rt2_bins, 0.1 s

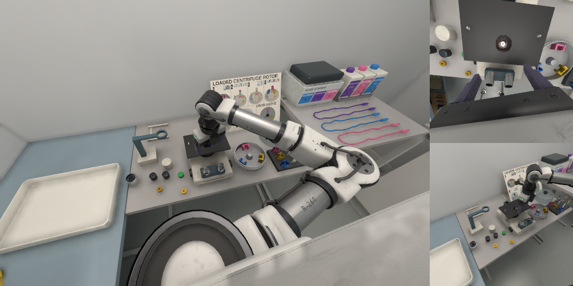R 613 -115 968, 12 0 -99, 28 -96 4, 93. Base. Head -17 50. Camera 243 -23 1450, 61 -19 -77, -30 -95 0

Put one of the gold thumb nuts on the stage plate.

0 120 139 124 127 130 143 40 128 128 128 128 128
